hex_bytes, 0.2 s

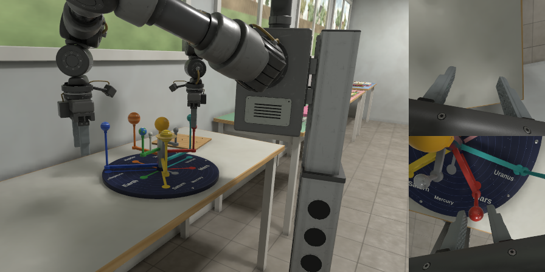R -31 268 1183, 0 100 0, 0 0 100, 32. L -298 238 750, 0 100 0, 54 0 -84, 65. Base. Camera 469, 1 26 97, 100 -3 0

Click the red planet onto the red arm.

7C493267A800800800B497FD80380280080080068A800800800
